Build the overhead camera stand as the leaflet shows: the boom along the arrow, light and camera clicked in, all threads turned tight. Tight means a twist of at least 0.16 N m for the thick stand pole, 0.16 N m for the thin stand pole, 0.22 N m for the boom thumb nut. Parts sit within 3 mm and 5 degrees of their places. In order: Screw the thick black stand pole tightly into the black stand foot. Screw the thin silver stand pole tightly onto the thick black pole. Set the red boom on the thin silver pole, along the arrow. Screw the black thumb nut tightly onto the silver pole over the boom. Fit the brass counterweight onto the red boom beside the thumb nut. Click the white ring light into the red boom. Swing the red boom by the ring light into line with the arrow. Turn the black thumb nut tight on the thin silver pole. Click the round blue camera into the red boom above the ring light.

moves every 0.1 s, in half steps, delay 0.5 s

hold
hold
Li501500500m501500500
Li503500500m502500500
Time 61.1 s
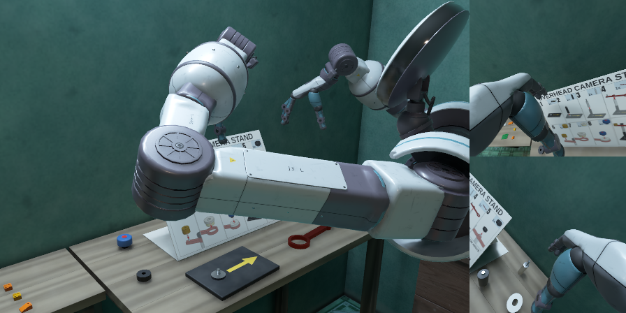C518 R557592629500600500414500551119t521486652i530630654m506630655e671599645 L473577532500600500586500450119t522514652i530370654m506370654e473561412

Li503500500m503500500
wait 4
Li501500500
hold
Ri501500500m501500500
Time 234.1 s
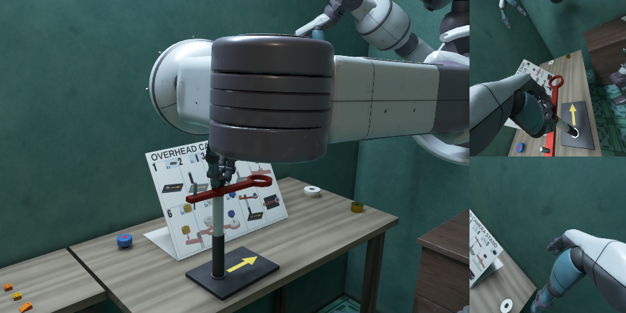C518 R557542629500600500414500551119t521486652i534630654m509630655e674547642 L488589486499600500458500409025t523466653i534422654m509419654e506521356

L498498502496624500500t500489497i499506498m500505498e452480616
L500500502496624500500t500497499i500501499m500502499e462480606
L500498504496614500500t501500500i500499500m500499500
L500498502496572502500t501500500i500499500
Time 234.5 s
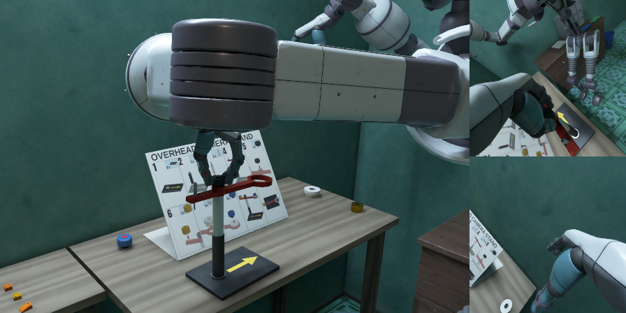C518 R557542629500600500414500551119t521486652i534630654m509630655e673548642 L488589486500600501407500464025t522466653i534423654m509419654e494518373

L502500502496518502500t499500500i500499500m500499500e496492516
Re498502500 L502500500498452502500t499501500m500499500
L500500500500404502500t498503500i500497500m500496500e518508442
L500504498500380500500t498507499i499490499m500493500e530516408
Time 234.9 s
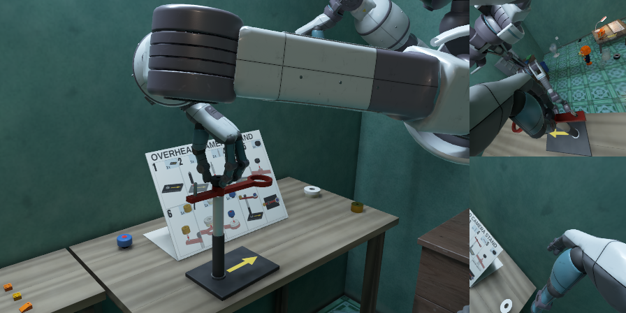C518 R557542630500600500414500551119t521486652i534630654m509630655e673548642 L487589486501600502412500548027t522468653i534423654m509419654e485515394

L498496500502376500500t499508500i499488500m500492501
L500500498502376500500t499504500e550518386
L502500498502376500500i500497500
L502498500502380500500t500499500e564514388
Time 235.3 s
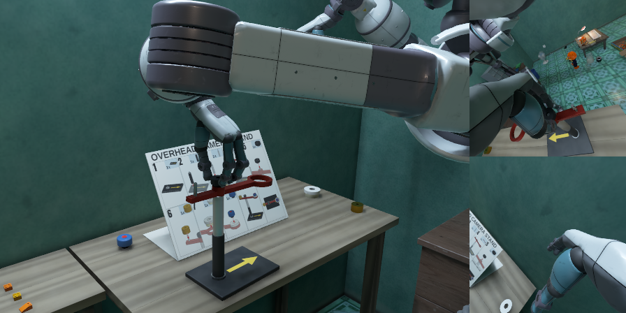C518 R557542630500600500414500551119t521486652i534630654m509630655e674547642 L487589486500600500411500546030t523469653i535421655m509417654e483514399

L502498500504388500500t500496500i500501500m500503500
L502498500504398502500t500494500i500504500m500506499e562514412
L502500498504408502500
L502498500504416502500t500496500i500504500m500505500
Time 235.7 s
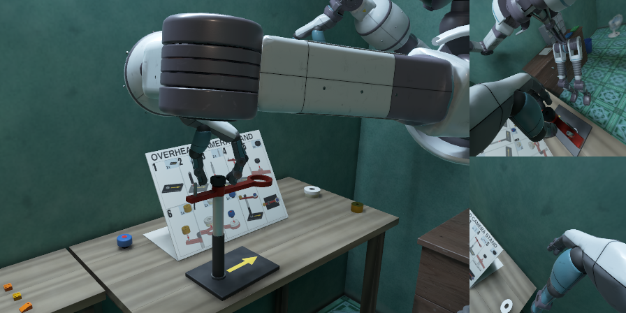C518 R557542629500600500414500551119t521486652i534630654m509630655e673548642 L487589486499600499407499462047t521476653i534409654m509409655e490517380

L502500500504422500500t500496500i500504500m500504500e540512454
Re494502500 L502500502502428502500i500504500m500504500
L502500502502434502500t500496500i500504500m500505500
L502500500502456502500t500501500i500504500m500505500
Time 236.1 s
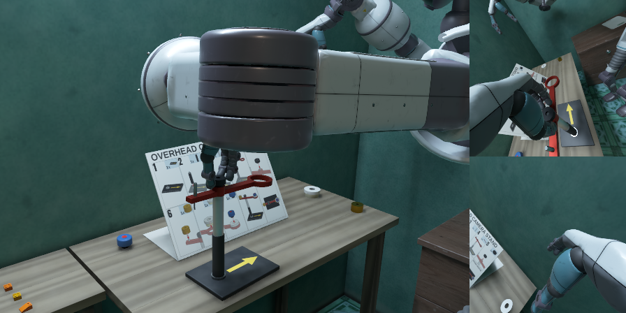C518 R557542629500600500414500551119t521486652i534630654m509630655e674548642 L487589486500600498460499409039t521471653i534411654m509413654e503520360

Li500504500m500499500
Li500504500
Li500504500
Lt500497500i500499500m500502500
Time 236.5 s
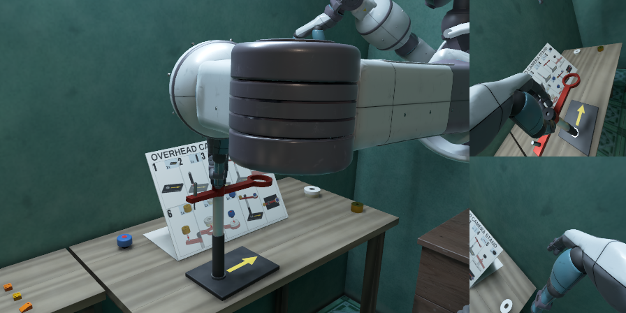C518 R557542629500600500414500551119t521486652i534630654m509630655e674547642 L487589486500600499512499401031t521468653i534416654m509418654e510522351

Lt501493499i499501499m500504499
Re498500500 L500502500500510500500t501491498i499503499m500505498e498492504
L500502500500532500500t501491498i499504499
L500500500500552500500t500491498i500505499m499505498
L500502500500562498500t500489497i500506498m499506498
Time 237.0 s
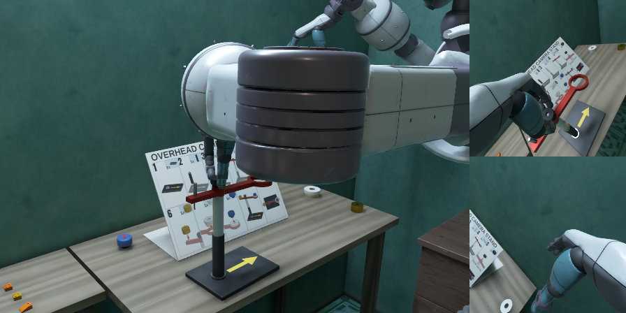C518 R557542630500600500414500551119t521486652i534630654m509630655e673548642 L487589486500600500525500403030t521469653i534421655m509417655e512523349

L500500500498566498500t500488497i499507498m500507498
L500500498498570500500t500486497e466488540
L500500498500578500500i499507498m500508497
L500500498500586498500e450484564
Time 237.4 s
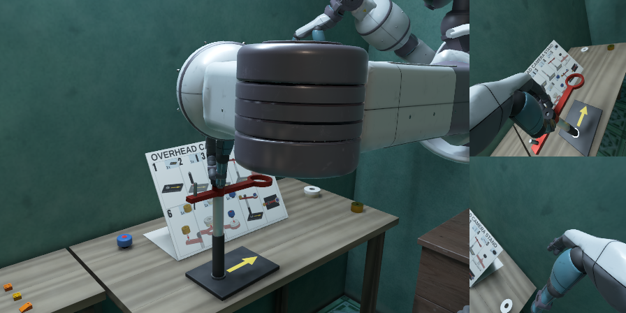C518 R557542629500600500414500551119t521486652i534630654m509630655e673548642 L487589486499600500511500401027t522466653i533420654m509418654e512522350

L500502498498596498500
L500500498498604500500e440480592
L498500498498608500500
L498500498498608500500e446482602
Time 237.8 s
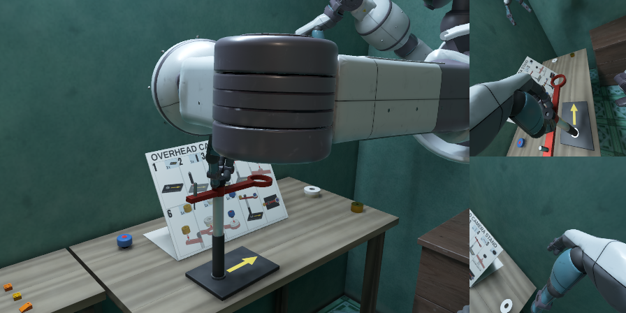C518 R557542629500600500414500551119t521486652i534630654m509630655e673548642 L487589486499600500464500407026t522466653i533421654m509419654e507521355

L498500498498608500500e452484602
L498500498498610500500e460480598
L498500498496610500500t501492498i499503499m500504499
L498500498496610500500t500499500i500501500m500501500e474480582
